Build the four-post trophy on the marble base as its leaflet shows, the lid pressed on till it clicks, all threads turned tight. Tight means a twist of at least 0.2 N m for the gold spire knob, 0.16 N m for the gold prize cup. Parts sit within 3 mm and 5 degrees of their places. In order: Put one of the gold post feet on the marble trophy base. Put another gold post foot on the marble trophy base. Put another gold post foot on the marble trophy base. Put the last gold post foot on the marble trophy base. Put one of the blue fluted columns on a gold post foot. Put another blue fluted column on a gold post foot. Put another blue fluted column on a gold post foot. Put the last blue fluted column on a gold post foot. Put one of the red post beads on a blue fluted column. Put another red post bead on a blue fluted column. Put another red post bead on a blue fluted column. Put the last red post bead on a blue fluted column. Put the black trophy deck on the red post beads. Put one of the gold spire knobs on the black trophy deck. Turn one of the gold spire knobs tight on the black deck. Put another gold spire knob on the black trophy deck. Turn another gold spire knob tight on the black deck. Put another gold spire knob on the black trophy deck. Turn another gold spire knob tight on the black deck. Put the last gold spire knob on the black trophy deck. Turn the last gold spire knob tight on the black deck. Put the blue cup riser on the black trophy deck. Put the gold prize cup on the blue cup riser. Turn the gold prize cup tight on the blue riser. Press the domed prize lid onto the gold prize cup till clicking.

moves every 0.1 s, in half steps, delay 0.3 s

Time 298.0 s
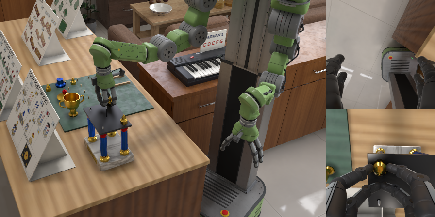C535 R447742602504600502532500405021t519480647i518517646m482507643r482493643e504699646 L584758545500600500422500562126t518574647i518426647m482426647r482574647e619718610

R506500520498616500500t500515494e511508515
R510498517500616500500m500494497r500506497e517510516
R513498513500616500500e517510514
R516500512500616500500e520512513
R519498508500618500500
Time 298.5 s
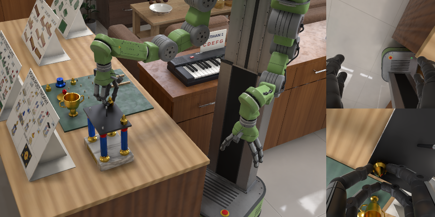C535 R448742606503600498430500429021t519481647i518517646m482506642r482494642e507701650 L584758545500600500422500562126t518574647i518426647m482426647r482574647e619718610

R520498503500616500500
R519498498500616500500
R515498497500590500500
R509498498500542500500
R504498499500510500500
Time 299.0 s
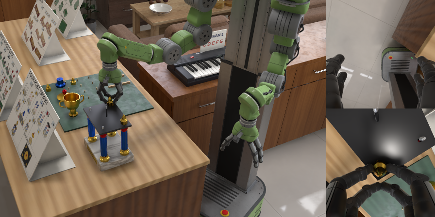C535 R452742607499600497405500531021t519481646i518517646m482506642r482494642e511707652 L584758545500600500422500562126t518574647i518426647m482426647r482574647e619718610

R502498500
hold
Rt500508497i500490496m500496498r500504498
Rt500501500i500499500m500499500r500501500
Rt500499500i500501500m500501500r500499500
Rt500498500i500501500m500502500r500498500
Rt500498500i500501500m500502500r500498500
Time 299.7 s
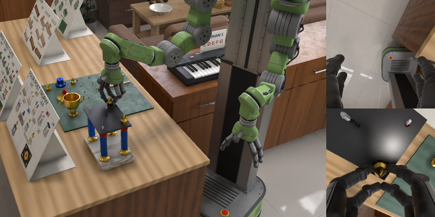C535 R453742607498600497412500548024t519479647i518519647m482507643r482493643e512708651 L584758545500600500422500562126t518574647i518426647m482426647r482574647e619718610

Rt500497500i500502500m500503500r500497500
Rt500496500i500505500m500511502r500489502
Rt500498500i500504500m500512503r500488503
Rm500511503r500489503
Rm500507502r500493502
R497500503500474500500m500504501r500496501
R490500506500428500500m500503501r500497501
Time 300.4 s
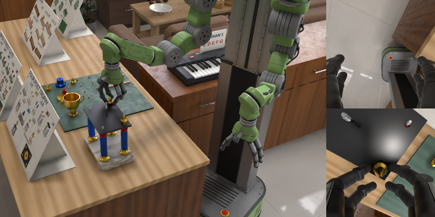C535 R453742607498600497412500548033t519476647i518524647m482519645r482481645e512708651 L584758545500600500422500562126t518574647i518426647m482426647r482574647e619718610

R485498505500394500500
R483498502500384500500
R484498498500384500500e487464495 Le499502498
R485498492500384500500
R488498489498386500500
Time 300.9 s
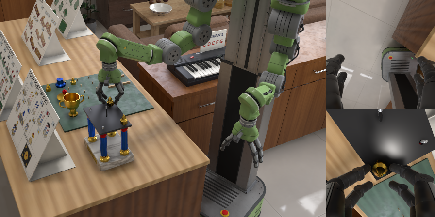C535 R450742608501600497402500481033t519476647i518524647m482524647r482476647e509704651 L584758545500600500422500562126t518574647i518426647m482426647r482574647e619718610

R491498488498384500500
R493496484500384502500
R498496483500384502500
R502498484500384500500
R506498483498384500500
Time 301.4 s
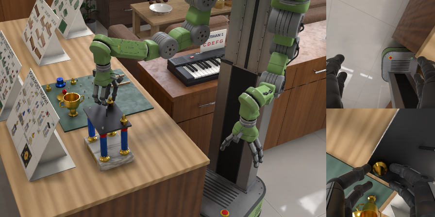C535 R447742604503600499474500404033t519476647i518524647m482524647r482476647e506696648 L584758545500600500422500562126t518574647i518426647m482426647r482574647e619718610

R510498484498386500500
R513498487500386502500
R517498490500384502500
R518498494500384500500
R519498498500384500500
